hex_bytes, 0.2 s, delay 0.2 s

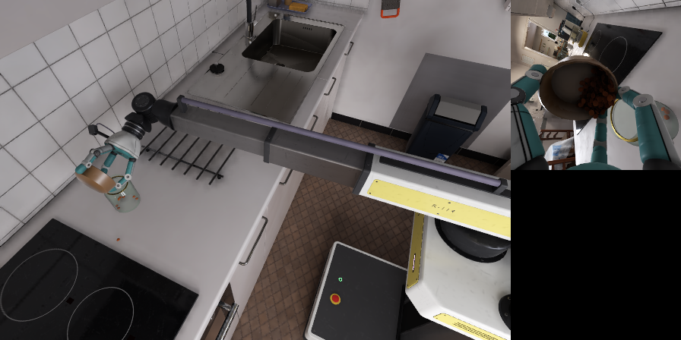R -418 597 436, -40 31 -86, 12 95 29, 78, tips 0 -82 142, 18 23 149, -17 23 149. Camera 1641, 0 78 62, 100 1 0

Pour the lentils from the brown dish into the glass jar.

8067AC7E385C8008048F6800800800800800800800800800
